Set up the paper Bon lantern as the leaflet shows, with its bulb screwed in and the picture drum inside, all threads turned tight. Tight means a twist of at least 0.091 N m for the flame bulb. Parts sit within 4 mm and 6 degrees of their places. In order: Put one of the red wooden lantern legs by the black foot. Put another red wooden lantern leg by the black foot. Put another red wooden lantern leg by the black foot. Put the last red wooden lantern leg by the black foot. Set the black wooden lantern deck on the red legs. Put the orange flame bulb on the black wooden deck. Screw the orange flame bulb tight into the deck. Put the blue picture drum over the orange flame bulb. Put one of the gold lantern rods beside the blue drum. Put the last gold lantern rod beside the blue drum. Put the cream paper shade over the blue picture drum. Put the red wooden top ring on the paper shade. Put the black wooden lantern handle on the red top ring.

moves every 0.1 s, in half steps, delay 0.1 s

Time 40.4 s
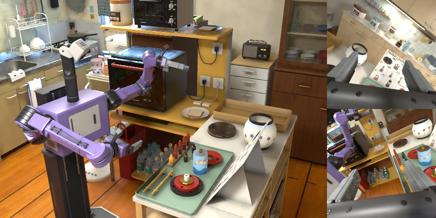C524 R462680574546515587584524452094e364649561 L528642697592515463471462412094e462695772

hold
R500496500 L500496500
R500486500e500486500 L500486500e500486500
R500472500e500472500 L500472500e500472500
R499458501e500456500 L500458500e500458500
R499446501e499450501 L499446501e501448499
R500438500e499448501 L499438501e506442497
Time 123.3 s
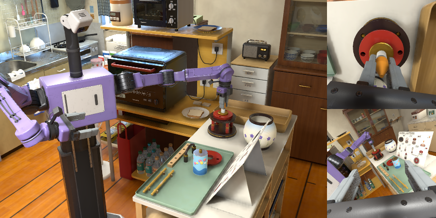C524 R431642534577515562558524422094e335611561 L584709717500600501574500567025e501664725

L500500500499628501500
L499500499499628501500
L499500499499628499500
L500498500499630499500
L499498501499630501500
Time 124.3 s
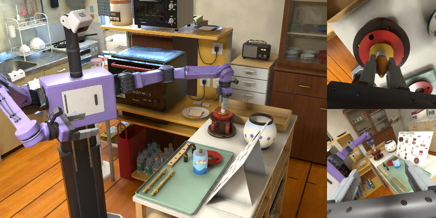C524 R431642534577515562558524422094e335611561 L584709717500600500527500404025e501659726

L500498500499630501500
L500498500499628501500e500484500
L499500499500628500500
L499498499500628500500
L499498501499628501500
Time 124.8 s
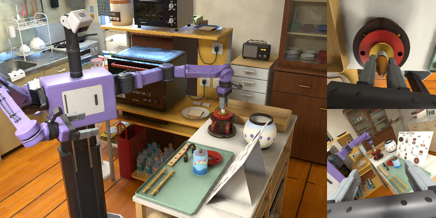C524 R431642534577515562558524422094e335611561 L584709717499600500432500427025e501656726

L499498501499628501500
L500500500499630501500
L499500499500630500500
L499500499500630500500
L499500501500620500500
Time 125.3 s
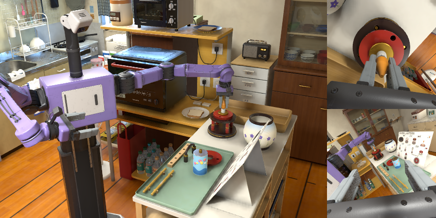C524 R431642534577515562558524422094e335611561 L584709717499600500402499520025e501655726

L500498500499582501500
L500498500500540500517
hold
hold
hold
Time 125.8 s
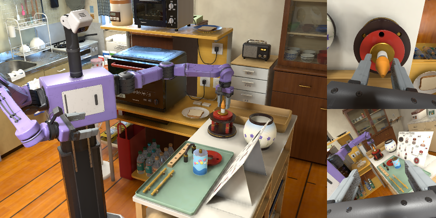C524 R431642534577515562558524422094e335611561 L584709717500600500422500562042e501654727

L499500501501492501500
L499500501501454501500
L500500500500412500500e500496497
L500500500500384500500
L500500500500374500500
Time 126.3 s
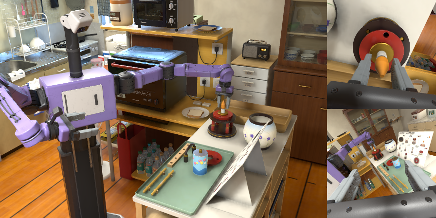C524 R431642534577516562558524422094e335611561 L584709717499600501405499532042e501654726

L499500499500372500500
L500500500501372499500
L500500500501372499500
L499500501501372499500
L500498500500372500500
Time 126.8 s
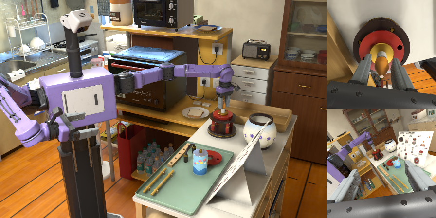C524 R431642534577515562558524422094e335611561 L584709717499600500422500437042e501655726

L500498500500372500500
L500500500500374500500
L499500499500374500500
L500500500501372501500
L500500500501372501500
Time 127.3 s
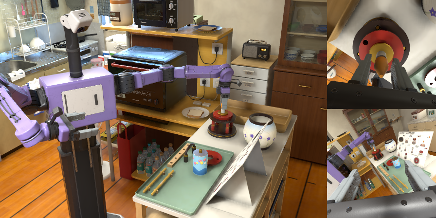C524 R431642534577515562558524422094e335611561 L584709717499600500502500400042e501658726

L500500500503372500500
L500500500501372499500
L500498500501372499500
L499500501500372500500
L499500501501374501500e503504497
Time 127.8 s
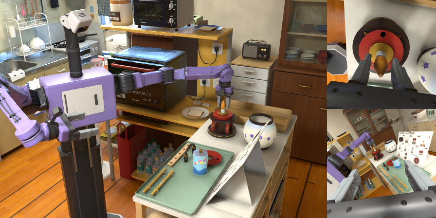C524 R431642534577515562558524422094e335611561 L584709717500600500591500458042e501661726

L500500500500372500500
L499500499500372500500
L499500499500372500500
L499500501501374501500
L500500500501372501500
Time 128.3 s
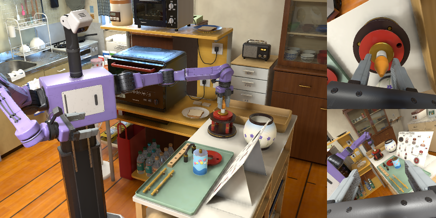C524 R431642534577515562558524422094e335611561 L584709717500600500589500546042e501663726

L500500500501372499500
L500500500501380499500
L500500500500418500500
hold
L499498499500490500500
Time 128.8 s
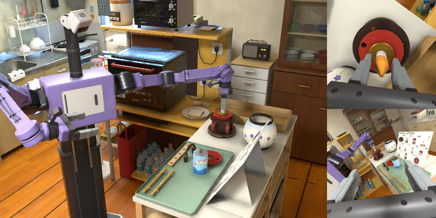C524 R431642534577515562558524422094e335611561 L584709717500600500514500599042e502666725

hold
hold
L500500500500500500460
L500500500500500500460
L500500500500500500468
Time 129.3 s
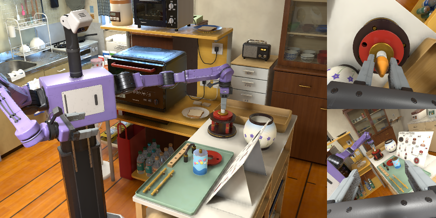C524 R431642534577515562558524422094e335611561 L584709717500600501512499599026e502666725

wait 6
L500502500
hold
hold
L500502500500544500500
L501502501499588501500
L500502500499618501500
L500502500499624501500
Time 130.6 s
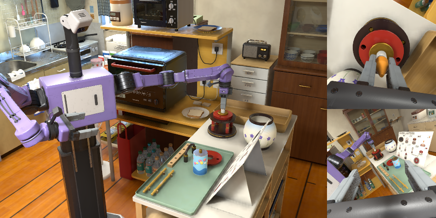C524 R431642534577515562558524422094e335611561 L584709717500600501535500594025e502666725

L500502500500624500500
L500502500499624501500
L500502500499624501500
L500502500499624501500
L500502500500624503500e501478501
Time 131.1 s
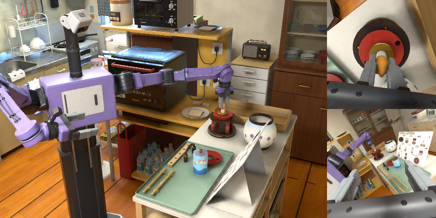C524 R431642534577515562558524422094e335611561 L584709717500600500597500523025e501663726

L500502500500624503500
L500502500500624503500
L500502500499624501500
L500502500500624500500
L500502500501620501500
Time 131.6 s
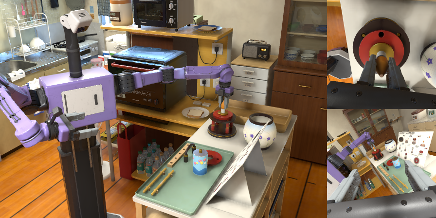C524 R431642534577515562558524422094e335611561 L584709717500600500573500432025e501659726

L500504500501594501500
L500508500501566501500
L500510500501548501500
L501512501501540501500
L501512501501526501500
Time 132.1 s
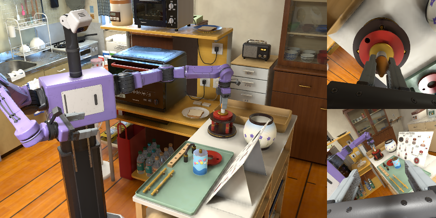C524 R430642534577515562558524422094e335611561 L584710717500600500513500401025e501658727

hold
hold
hold
L501512501501512501500
L501512501501522501500
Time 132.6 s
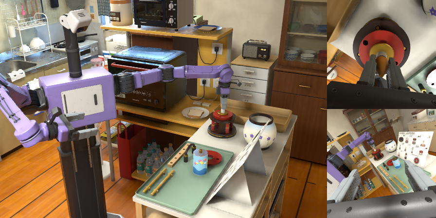C524 R430642534577515562558524422094e335611561 L584710717500600500501500400025e501658726

L501512501501530501500
L501512501501530501500
L501512501501532501500
L501512501500532503500
L501512501500532503500
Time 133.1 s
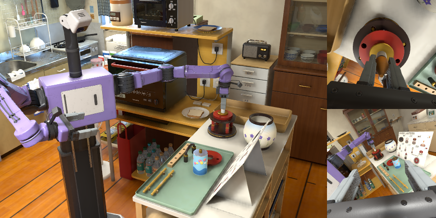C524 R430642534577515562558524422094e335611561 L584710717500600501479501402025e501658727

L501512501501532501500
L501512501500532500500
L501512501500530500500
L501512501501524501500
L501512501501516501500
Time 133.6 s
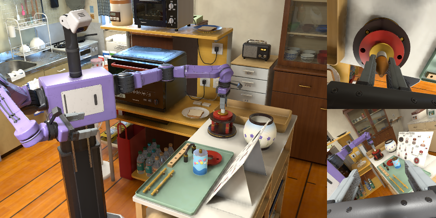C524 R430642534577515562558524422094e335611561 L584710717500600500455500411025e501657727

L503502500500496500500
hold
hold
hold
L501504501
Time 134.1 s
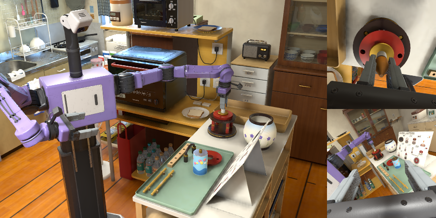C524 R431642534577515562558524422094e335611561 L584710717500600500453500412025e501657727

L501504501500500500500
L501504501500512500500
L503504500500522500500
L503504500500530500500
L501504499500530500500
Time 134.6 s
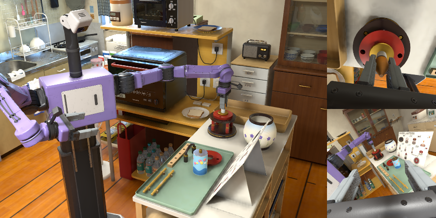C524 R431642534577515562558524422094e335611561 L584710717500600500447500415025e501657727

L501502501500494500500
L501502501
hold
hold
hold
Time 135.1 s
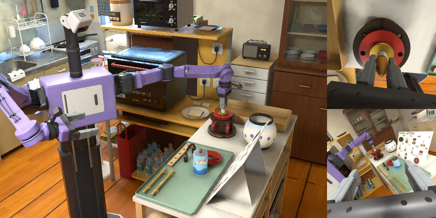C524 R431642534577515562558524422094e335611561 L584710717500600500445500417025e501657727

L500500500500508500500
L500500500500518500500
L500500500500524500500
L500502500500526500500
L500502500500528500500
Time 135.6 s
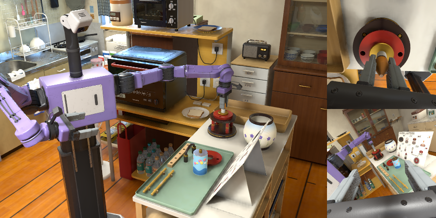C524 R431642534577515562558524422094e335611561 L584709717500600500440500420025e501657727

L501504499500526500500
L503504500500520500500
L501504501500514500500
L501502501500496500500
hold
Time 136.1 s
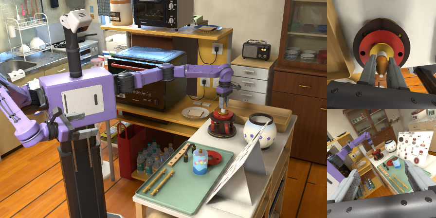C524 R431642534577515562558524422094e335611561 L585709717500600500426501433025e501656727

hold
hold
hold
L500502500500494500500
L500502500500490500500
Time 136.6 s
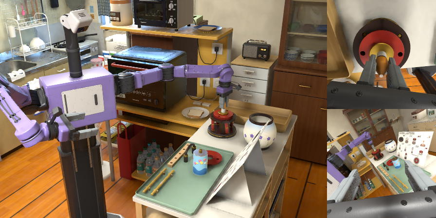C524 R431642534577515562558524422094e335611561 L585709717500600500428501430025e501657727

L500502500500484500500
L500500500500480500500
L500500500500478500500
L500500500500480500500
L500498500500484500500
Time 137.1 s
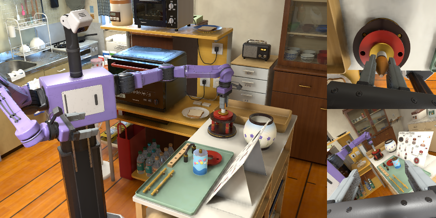C524 R431642534577516562558524422094e335611561 L585709717500600501439501421025e501657727

L499498499500488500500
hold
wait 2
L500498500
hold
L500498500500496500500
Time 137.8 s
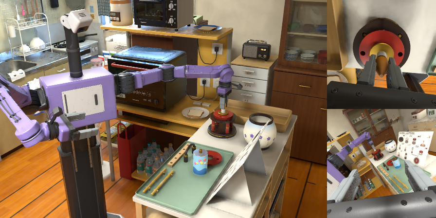C524 R431642534577516562558524422094e335611561 L585710717500600501444501417025e501657727

L500498500500490500500
L500498500500484500500
L499498501500482500500
L497498500500480500500
L499500501501480499500
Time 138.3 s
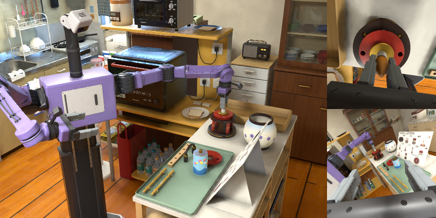C524 R431642534577515562558524422094e335611561 L585709717500600500451500413025e501657726

L500500500501480499500
L500500500500482500500
L500500500500484500500
L500500500500488500500
hold
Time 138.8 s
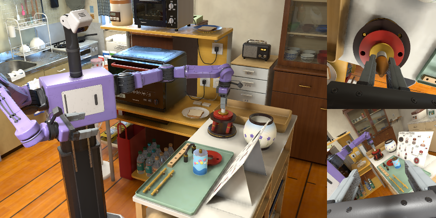C524 R431642534577515562558524422094e335611561 L585709717500600500464500407025e501658726

hold
hold
L500502500500514500500
L500504500500528500500
L500504500500536500500
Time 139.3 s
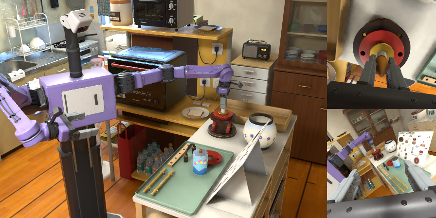C524 R431642534577515562558524422094e335611561 L584709717500600500465500406025e501658727

L501504501500536500500
L501506501500524500500
L501508501500512500500
L501510499
L503512500
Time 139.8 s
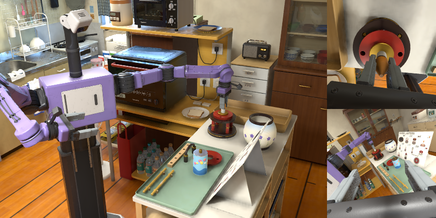C524 R430642534577515562558524422094e335611561 L584710717500600500445500416025e501657727

L503512500
hold
hold
L503512500500506500500
L503512500500512500500
L503512500500518500500
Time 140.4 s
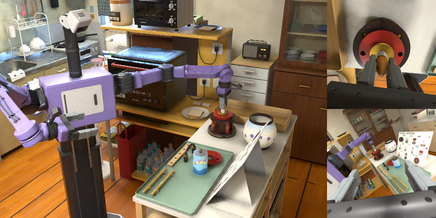C524 R430642534577515562558524422094e335611561 L584710717500600500445501417025e501657726

L504512501500518500500
L504512501500518500500
L501512501500516500500
L501512501500512500500
hold
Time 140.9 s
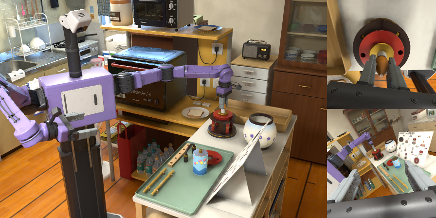C524 R430642534577515562558524422094e335611561 L584710716501600500434501425025e501657727

hold
hold
L501510501500500500500
L501506501500498500500
L501504501500496500500
L500502500500496500500
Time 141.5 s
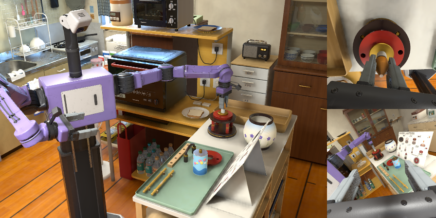C524 R430642534577515562558524422094e335611561 L584710716501600500433501426025e501657727

hold
L500500500500498500517
hold
hold
hold
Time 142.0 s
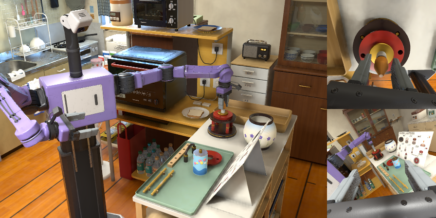C524 R431642534577515562558524422094e335611561 L584710717501600500435501424043e500657727

L500498500
L500484500
L500464500
L499436499500502500500
L495418493499504499496
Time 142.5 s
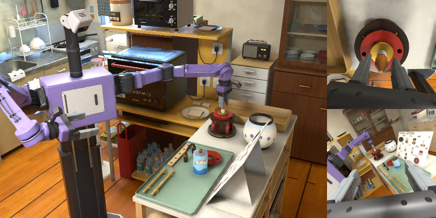C524 R431642534577515562558524422094e335611561 L584706717501600500435501424042e501657727

L484420467498504496500
L468440434495502493500
L457474404494502492500
L449502389491502492500
L446520384488502492500
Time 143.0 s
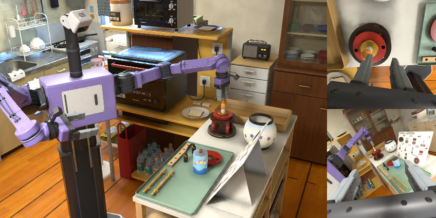C524 R431642534577515562558524422094e335611561 L580692707505600498433502426038e498655730

L444524380488500492500e480526517
L444524380488500492500
L444524380490500491500
L444524380488502489500
L444524380488502489500
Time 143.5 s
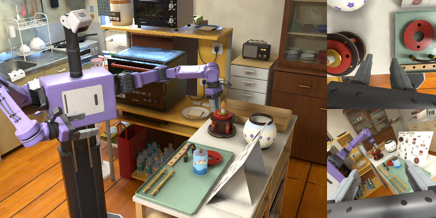C524 R431642534577516562558524422094e335611561 L567698678514599490433502426038e494661733

L444524380487502491500
L444522380488502492500
L444522380488502492500
L444522380488502489500
L444522380488500489500
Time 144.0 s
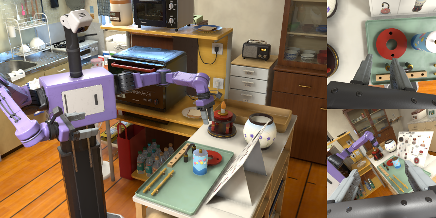C524 R431642534577516562558524422094e335611561 L555703651521596482432501427038e497665730

L443522381488502489500
L445522385488502492500
L449520392488502492500
L456518406490500493500
L464514421493500493500
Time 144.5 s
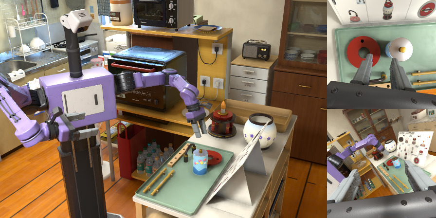C524 R431642534577516562558524422094e335611561 L543708625528593474432501427038e505663721

L473510443494502495500
L481508461496502496500
L489504482
L495502493
L499500499
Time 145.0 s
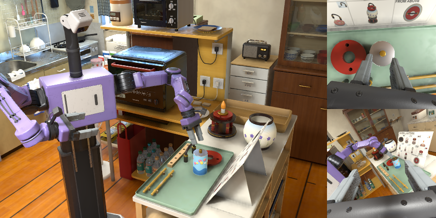C524 R431642534577515562558524422094e335611561 L538710615531591472431501427038e510659714

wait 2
L504512496
L508526491
L512540487
L515546484499500501500
L513540485
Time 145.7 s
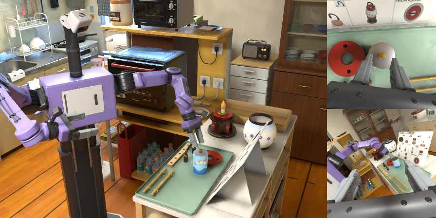C524 R431642534577515562558524422094e335611561 L539714613531591471431500427038e511658712

L509530490
L504514496
L500506497
hold
hold
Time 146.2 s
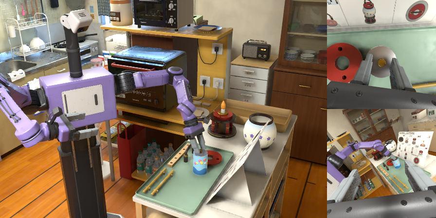C524 R431642534577515562558524422094e335611561 L541720611530591471431500427038e513657709

hold
L500500500500500500462
hold
hold
hold
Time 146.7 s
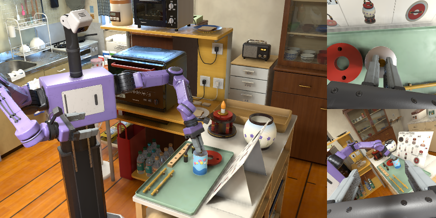C524 R431642534577515562558524422094e335611561 L541720611530591471431500427015e513657709

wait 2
L500484503
L503468508500498500500
L511454526500490500500
L521448551500482500500
L534444576500472500500
L542444594500466500500
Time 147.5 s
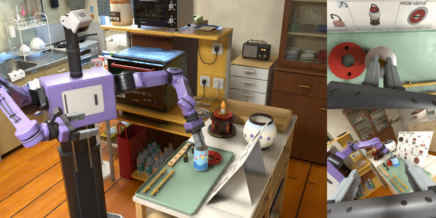C524 R431642534577515562558524422094e335611561 L543713615532591472435499424015e511659713

L546446604501464499500e460522556
L546446607501462499500
L546446607501462499500
L545444605500462500500
L545444605503462500500
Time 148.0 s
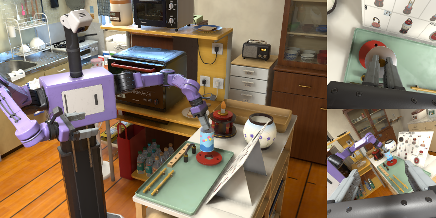C524 R431642534577515562558524422094e335611560 L552702635538590480455499410015e502664725

L545444605503462500500
L545446608503460500500
L545446608500462500500
L545446608500460500500
L544444607501462499500
